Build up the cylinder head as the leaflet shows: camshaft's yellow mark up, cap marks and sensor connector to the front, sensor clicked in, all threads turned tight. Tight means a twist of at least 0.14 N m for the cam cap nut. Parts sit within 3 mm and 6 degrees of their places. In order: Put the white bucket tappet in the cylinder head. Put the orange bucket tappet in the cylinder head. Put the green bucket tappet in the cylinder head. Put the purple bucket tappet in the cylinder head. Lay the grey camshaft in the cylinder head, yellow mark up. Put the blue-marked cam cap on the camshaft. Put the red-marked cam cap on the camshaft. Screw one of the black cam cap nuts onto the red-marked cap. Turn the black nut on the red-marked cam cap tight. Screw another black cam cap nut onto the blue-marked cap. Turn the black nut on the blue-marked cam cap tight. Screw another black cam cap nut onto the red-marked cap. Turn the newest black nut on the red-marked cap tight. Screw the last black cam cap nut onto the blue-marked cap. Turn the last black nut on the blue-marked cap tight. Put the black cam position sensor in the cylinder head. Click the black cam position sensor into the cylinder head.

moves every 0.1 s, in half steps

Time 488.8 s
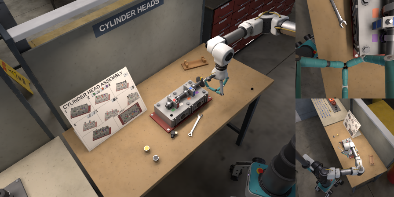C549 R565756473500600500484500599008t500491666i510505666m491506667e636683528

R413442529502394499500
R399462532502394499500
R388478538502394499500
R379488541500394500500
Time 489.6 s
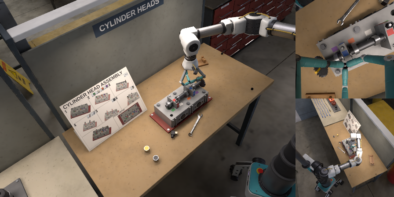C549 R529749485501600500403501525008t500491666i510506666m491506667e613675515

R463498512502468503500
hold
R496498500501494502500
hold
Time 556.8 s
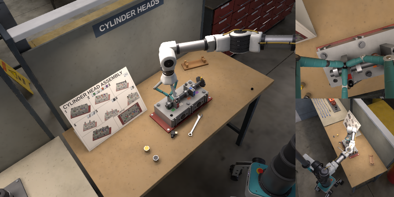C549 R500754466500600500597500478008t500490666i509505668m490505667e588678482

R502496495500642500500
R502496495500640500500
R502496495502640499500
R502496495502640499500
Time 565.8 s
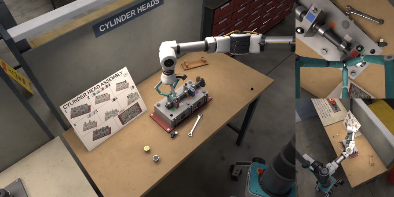C549 R500753465500600500436500423010t500490665i511505667m490507667e589680481

Rt500494500i505503500m495502500
Rt500493501
Rt500496502i502502500
R501496497
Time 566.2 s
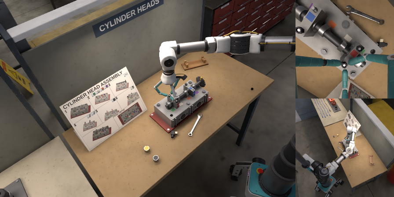C549 R500753465500600500436500423022t500483666i515508667m485509668e589680482

R501492497
R501484497
R502470496
R503454498
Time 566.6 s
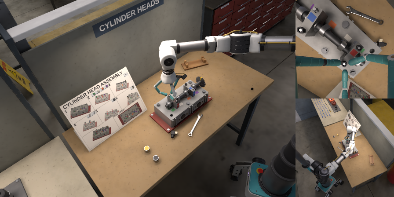C549 R500751465500600500436500423022t500483667i515508667m485509668e589679482

R503448498
R503454498
R501468497
hold
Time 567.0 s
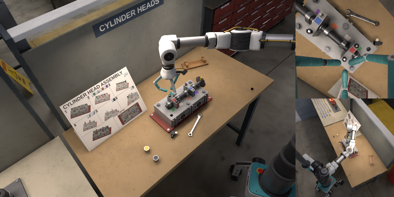C549 R500744465500600500436500423022t500483667i515508667m485509668e588675483

hold
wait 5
R503500498
hold
hold
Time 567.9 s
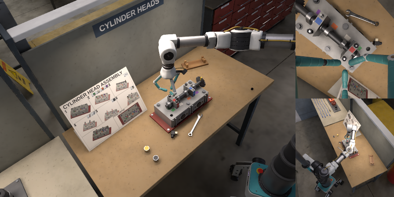C549 R500744465500600500436500423022t500483667i515508667m485509668e588675483

hold
hold
B502504497
R501496497 B506512493
B510522488
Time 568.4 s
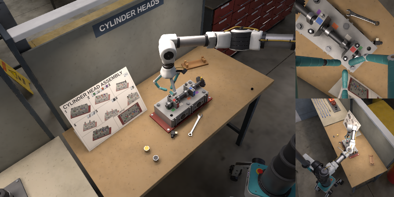C549 R500743466500600499435499424022t500483667i515508667m485509668e587675482

B515531483
B519540478
B523546474
B526551471
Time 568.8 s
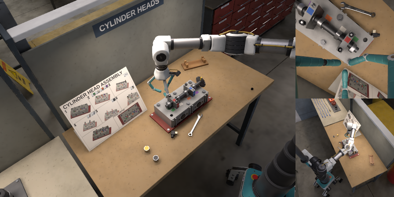C549 R490743463500600500431500428022t500483667i515508667m485509668e579675473

R501498497 B528554469
B529557467
B531559465
B531560465
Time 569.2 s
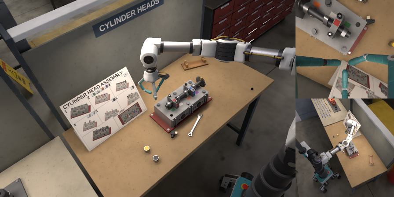C549 R477743462500600500424500435022t500483667i515508667m485509668e566675463

B531559466
B529557468
B527554470
B524548472
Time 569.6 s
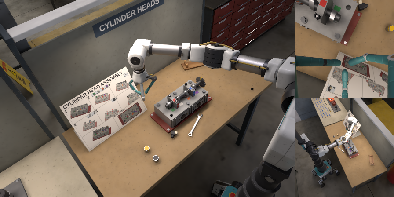C549 R463744461500600500418500443022t500483667i515508667m485509668e553675455

B521542476
B518535480
B514527485
B509518490
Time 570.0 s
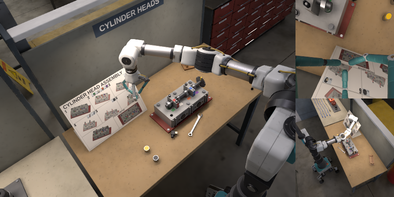C549 R454744462500600500414500448022t500483667i515508667m485509668e544675450

B504509495
hold
hold
hold
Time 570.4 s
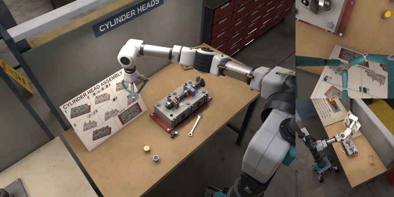C549 R453743463500600500414500449022t500483667i515508667m485509668e543675450

hold
hold
R512498498500494500500t500498500i502501500m498500500
R528498500500484500500
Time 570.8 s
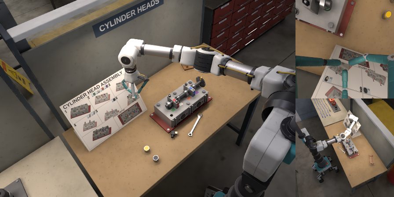C549 R454743463500600500414500448023t500483667i516509667m485509668e543675450

R561500509500468500500t500498500i501501500
R590500516500452500500
R623500522500436500500
R647500527500422500500
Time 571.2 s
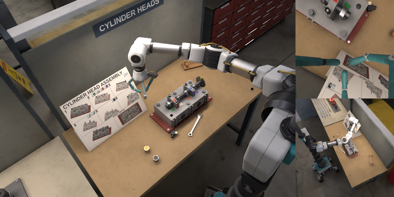C549 R467744466499600500430500428026t500481667i517510667m483509668e557679460

R659500529499416498500
R664500529499412498500
R662500530498412497500
R664502529498410497500
